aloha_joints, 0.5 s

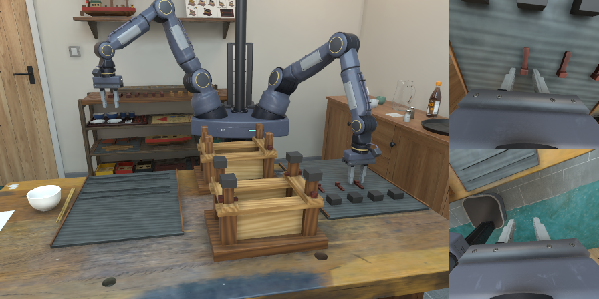R joints 58 6 2 99 -13 59 -51, 248 -553 281, 0 0 -100, -1 -100 0, 40. L joints 27 50 -15 92 -10 28 -15, 424 454 26, 0 0 -100, 21 -98 0, 36. Torso joints 568. Base. Camera 1590 -26 562, -94 -3 -34, -3 100 0
[0.467, 0.867, -0.265, 1.597, -0.174, 0.489, -0.264, 0.33, 1.014, 0.100, 0.031, 1.725, -0.221, 1.029, -0.891, 0.37, 0.568, 0.000, 0.000, 0.000]

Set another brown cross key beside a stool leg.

[0.465, 0.865, -0.267, 1.600, -0.175, 0.488, -0.263, 0.00, 1.014, 0.101, 0.031, 1.725, -0.221, 1.030, -0.891, 0.37, 0.568, 0.000, 0.000, 0.000]
